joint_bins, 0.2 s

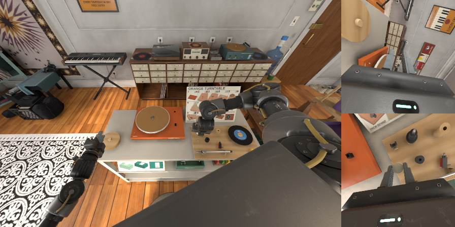R joints 66 53 -102 117 -70 -46 5, 426 -379 119, 29 -19 -94, -56 -83 0, 27. L joints 12 32 -42 106 15 -29 -59, 600 199 206, 93 -27 -25, 25 -7 97, 22. Torso joints 898. Base. Head -24 49. Camera 122 -32 791, 60 -27 -75, -41 -91 0

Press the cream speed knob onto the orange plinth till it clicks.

145 100 106 129 126 131 143 0 128 128 128 128 128 128 128 51 128 128 128 128 128 128
